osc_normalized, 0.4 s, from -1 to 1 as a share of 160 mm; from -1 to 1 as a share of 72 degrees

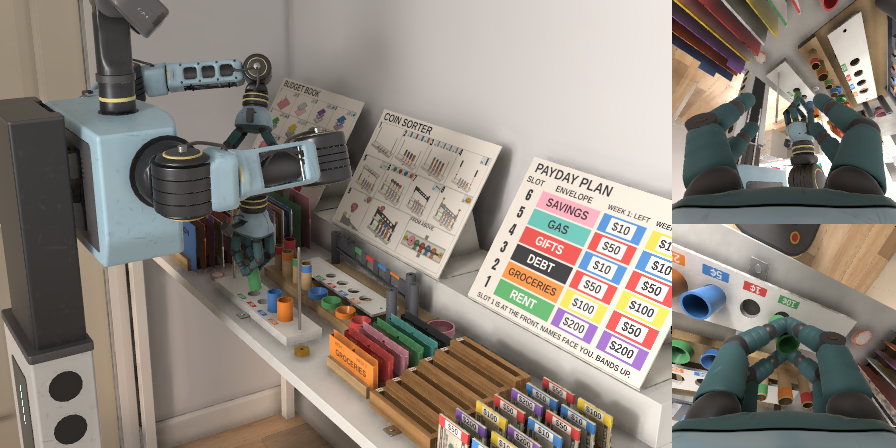R 350 112 80, -1 5 -100, -38 92 5, 0, tips 19 -1 128, 19 5 132, -19 6 131, -19 -1 129. L 438 289 250, -27 -33 -90, 77 -64 0, 59, tips 19 38 131, 19 -38 131, -19 -38 131, -19 38 131. Base. Camera -395 -1441 788, 49 80 -34, 85 -52 0

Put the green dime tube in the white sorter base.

[0.010, -0.013, -0.022, 0.086, 0.033, 0.000, 1.00, 0.000, 0.000, 0.000, 0.000, 0.000, 0.000, 0.000, 0.000, 0.000, 0.000, 0.000, 0.000, 0.000, 0.000, 0.000, 0.000, 0.000, 0.000, -0.06, 0.000, 0.000, 0.000, 0.000, 0.000, 0.000, 0.000, 0.000, 0.000, 0.000, 0.000, 0.000, 0.000, 0.000, 0.000]
